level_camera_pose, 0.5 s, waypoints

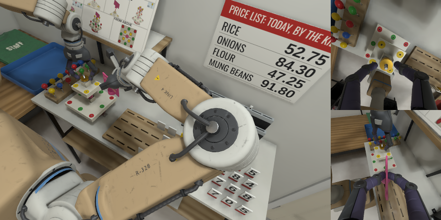R -139 455 470, -47 72 51, 74 0 68, 0, tips 0 -7 145, 0 8 146. L -282 549 593, -1 100 0, 100 1 0, 37, tips 0 27 146, 0 -27 146. Base. Camera 1617, 9 77 63, 99 -12 0
R465614368453572551574500568000t500500500i500500500 L429637398499600500600501500037t500500500i500500500 B500500500

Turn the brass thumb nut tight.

Rt500511495i500483491 L429637398499600500548500588037
